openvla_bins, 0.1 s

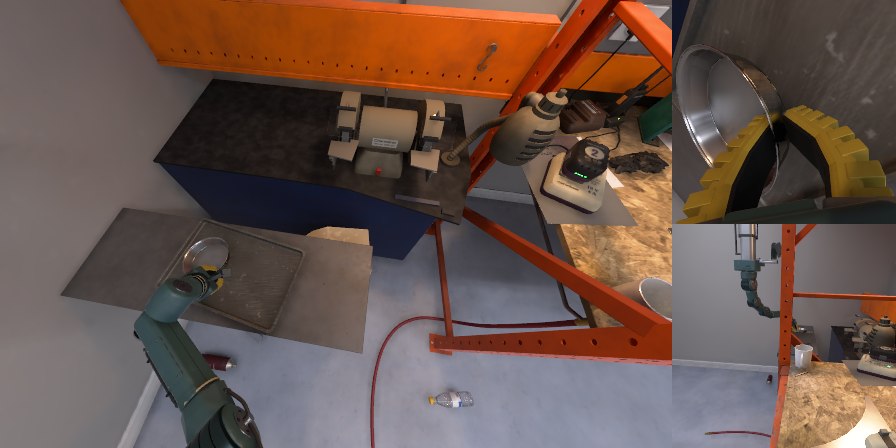R -384 161 720, -13 0 99, 60 79 8, 1. Base. Head 10 62. Camera 772, 0 -47 -88

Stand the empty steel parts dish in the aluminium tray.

127 131 135 128 128 128 1 128 128 128 128 128
